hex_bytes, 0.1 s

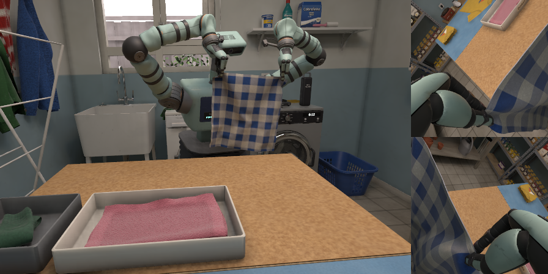R 58 17 1019, -2 98 17, 50 16 -85, 0, tips 13 31 104, 15 38 104, 5 38 53. L 306 34 1037, -1 99 17, 5 -16 99, 0, tips 12 -35 106, 14 -46 106, 5 -38 53. Base. Camera 1161, -1 25 97, 100 2 0

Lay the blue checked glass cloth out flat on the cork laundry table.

7F781E83A83E8377C0FFF8008008008008008008008008007FB7E682D79D821803FFF800800800800800800800800800800800800
